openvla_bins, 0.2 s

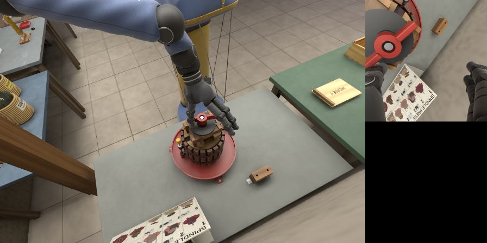R 100 13 626, 37 80 48, 72 9 -69, 152, tips 0 -89 177, 15 90 178, -15 91 178. Base. Camera 1631, -11 -56 -82

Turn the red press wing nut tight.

126 126 130 128 128 128 255 128 127 128 128 128 128 128 128 128 128 128 128
